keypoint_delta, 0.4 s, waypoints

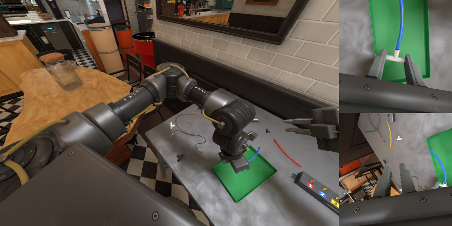R 415 310 235, -10 74 66, 16 67 -73, 18. L 270 483 170, 44 90 -3, 16 -12 -98, 35. Base. Camera 555, 0 72 69, 100 0 0

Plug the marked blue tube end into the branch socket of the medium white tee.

R500500500 L509533466477516532485501514 B500500500
